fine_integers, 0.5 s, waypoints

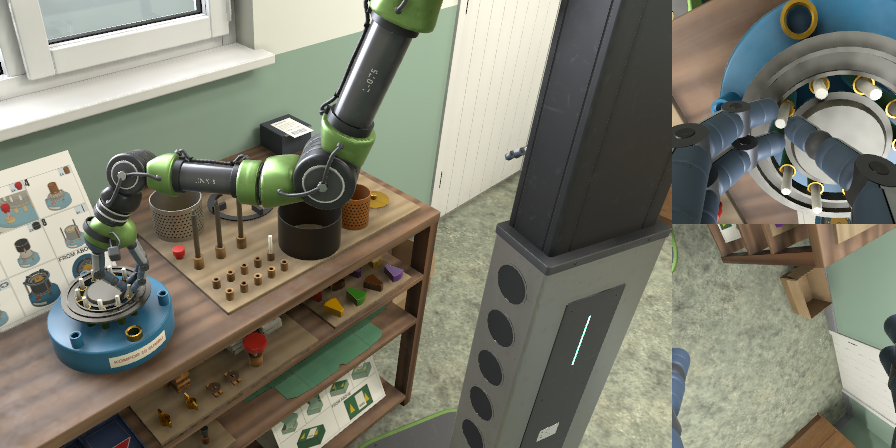R 212 -215 226, 55 3 -84, 84 5 55, 126, tips 0 -75 146, 12 74 147, -12 74 147. L 331 642 133, -9 -9 -99, 14 98 -10, 1, tips 0 9 146, 12 -12 147, -12 -6 145. Base. Camera -645 700 909, 73 -38 -57, -43 -90 3
21177,-21490,22646,18447,19491,5763,12610,0,-7487,14558,1152,7367,14672,-1152,7367,14672,33109,64248,13285,-2244,-30507,1460,114,0,917,14564,1152,-1244,14732,-1152,-569,14450,0,0,0

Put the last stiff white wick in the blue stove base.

21169,-21529,22640,18452,19494,5768,12610,0,-7483,14560,1152,7360,14675,-1151,7360,14675,36605,51249,17016,-2761,-30543,1383,1721,0,1817,14564,1152,-1642,14672,-1151,-1605,14694,15,10,0
